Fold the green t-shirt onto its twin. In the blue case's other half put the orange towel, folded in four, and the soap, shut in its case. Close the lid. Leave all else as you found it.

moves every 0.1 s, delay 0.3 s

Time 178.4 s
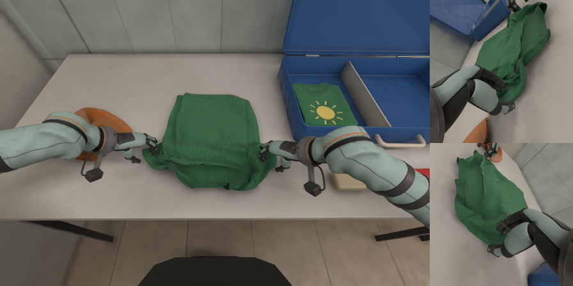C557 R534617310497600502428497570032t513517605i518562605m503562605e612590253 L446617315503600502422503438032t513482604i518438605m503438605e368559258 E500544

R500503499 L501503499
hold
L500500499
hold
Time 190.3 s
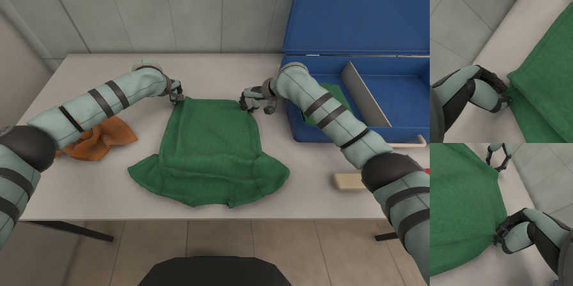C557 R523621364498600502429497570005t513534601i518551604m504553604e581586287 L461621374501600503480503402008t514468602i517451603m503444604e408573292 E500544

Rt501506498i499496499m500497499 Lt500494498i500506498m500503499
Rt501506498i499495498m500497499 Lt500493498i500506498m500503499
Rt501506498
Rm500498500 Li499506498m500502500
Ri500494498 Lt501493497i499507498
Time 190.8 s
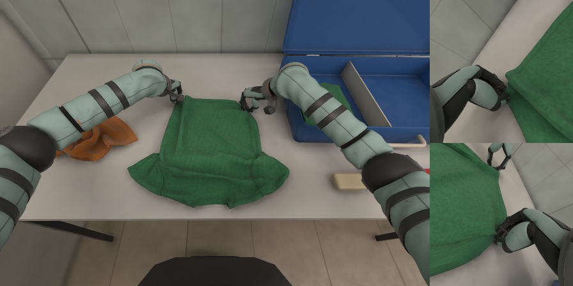C557 R523621364498600502429497570000t513537601i517549603m504548603e581586286 L461621374501600503480503402003t514466602i518452604m504449603e408573292 E500544

Rt501506498m500498500 Li499508498m500502500
Lt501492498
Ri500493498 Lm500502500
Lt501491497i500508497m500502500
Rt501507498m500498500 Lt501490497i500509497m500503500
hold
Rm500497499
R500498499t501508497i499492498 Lt501489496i499510496m500503499
R500494498 L499495498i499511496
R500490498 L498491497
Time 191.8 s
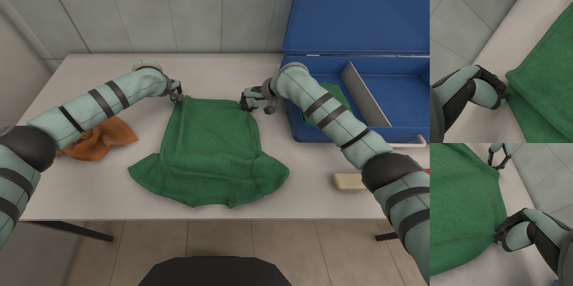C557 R523621364498600502429497570000t513537602i518549604m503547604e581586287 L461621374501600503480504402001t514466603i518452605m503452604e408573292 E500544

R501487497t501509497i500491497m500497499 L498487497
R501485497 L497485497m500503499
R501485497 L495484496
R501485497t501510496m500497499 L495485497
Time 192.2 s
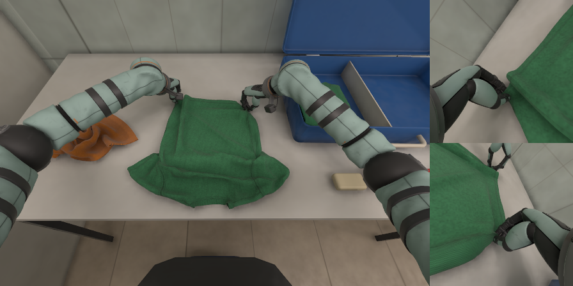C557 R523618363498600502429497570000t513537602i517548605m503546604e582584287 L460618374501600503480504402001t513466603i517453605m503453604e407571292 E500544

R502487498 L495487498t501488495i500511496
R503490499i499490497 L494489498
R504492501i499490496 L493492501
R505494504 L491494505
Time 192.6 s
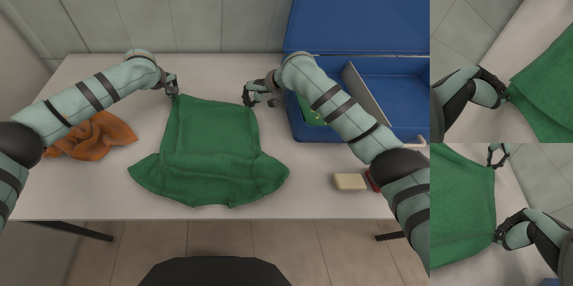C557 R524612363498600502429497570000t514537603i518548605m503543603e584582287 L458612373501600504480504402001t513466603i517453605m503453604e404569292 E500544

R506496507t501510496 L491495507
R505497508i500490496 L493497508
R503501507502500501500 L496501507502500500500
R501506506503500501500 L498506506503500500500
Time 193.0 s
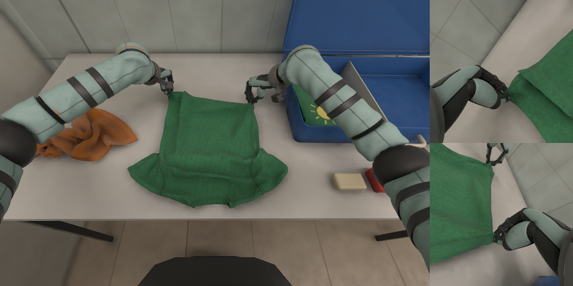C557 R526610365498600502429497570000t513537603i517548605m503543603e584580288 L454610375501600503480503402000t513466603i518453605m503454604e403567292 E500544

R501510505503500500500 L499510505505500499500
R501513504504500500500 L500513504506500499500
R500511503504500501500 L500511503505500499500
R500507502503500501500 L500508501504500499500
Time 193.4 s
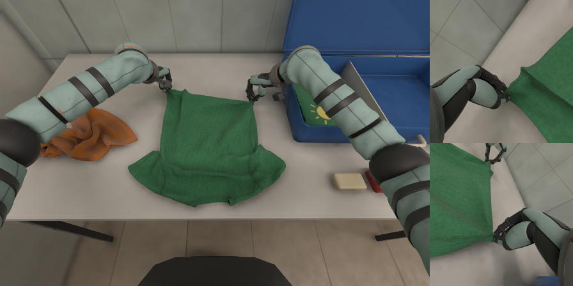C557 R527613368497600505429494570000t514537603i518548605m503543603e582581288 L453613379501600508480508402000t513466603i518453605m503454604e404569292 E500544

R500504500502500500500 L500503500
L500500499
hold
hold
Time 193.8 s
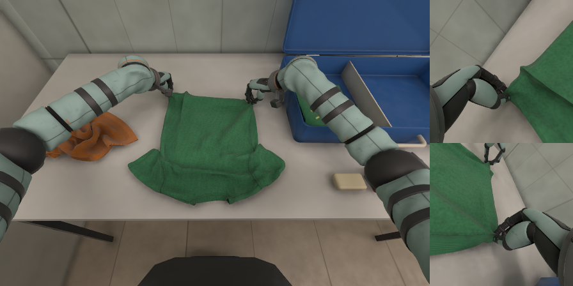C557 R527617370496599510429490569000t514537603i518548605m503543603e582584287 L453617380503599513480513403000t513466603i518453605m503454604e404572290 E500544

R501498502 L499499499
R502499505 L497500500
R502499507 L496502500
R501499508 L497502500
R501499507 L498501500
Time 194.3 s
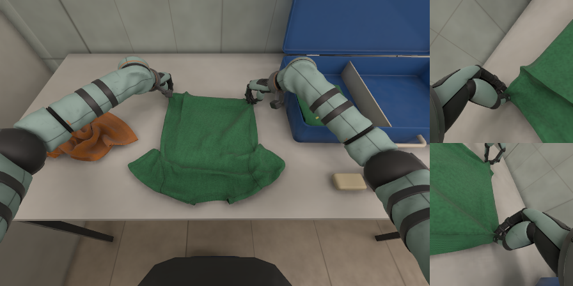C557 R527617371496599510429490569000t514537603i518548605m503543603e581584288 L452618381503599513480513403000t513466603i518453605m503454604e404572290 E500544

R501499504
R501499501 L499499499
hold
hold
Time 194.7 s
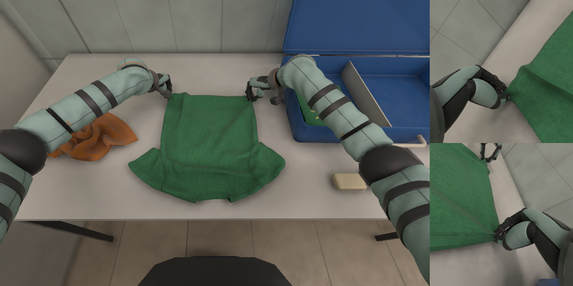C557 R528618374496599510429490569000t514537603i518548605m503543603e578582289 L452619381503599513480513403000t513466603i518453605m503454604e404573290 E500544

hold
hold
Lt500495498i500505498m500498500
Lt500507501i500495500m500491502
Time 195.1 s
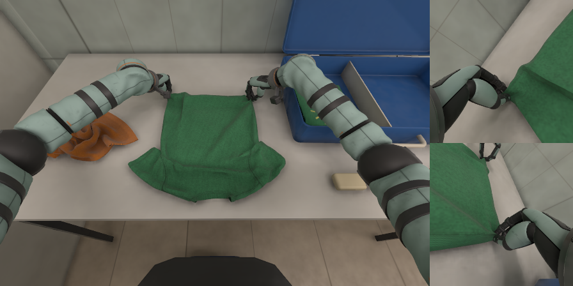C557 R528618375496599510429490569000t514537603i518548605m503543603e578582289 L451619381503599513480513403000t513466603i518453605m503454604e404573290 E500544

Lt499515501i500487500m500486501
Lt499516501i500486500m500488501
hold
Lt500505500i500496500
hold
L500497499
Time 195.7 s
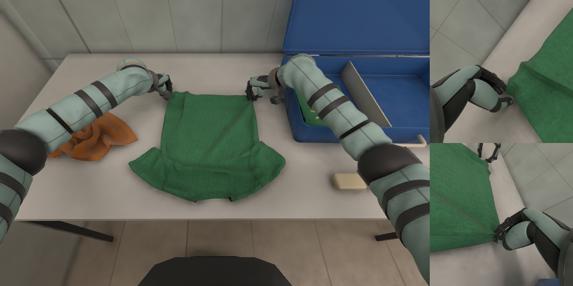C557 R528618375496599510429490569000t514537603i518548605m503543603e578582289 L451619381503599513480513403025t512479604i518442605m503441605e404573290 E500544

L500493499
L499489498
L498484498
L497480499e497489503
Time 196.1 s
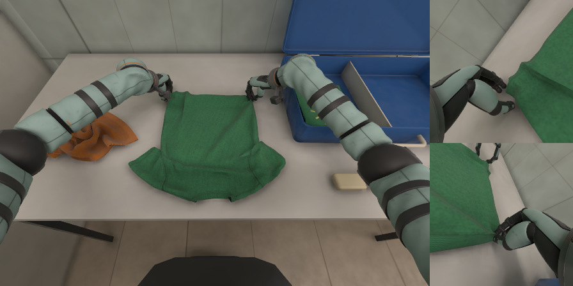C557 R528618375496599510429490569000t514537603i518548605m503543603e578582289 L451619381503599513480513403030t512482604i518439605m503440605e404572290 E500544

L498482499e498490503
L499486499e500494502
Le501497501
L500497498
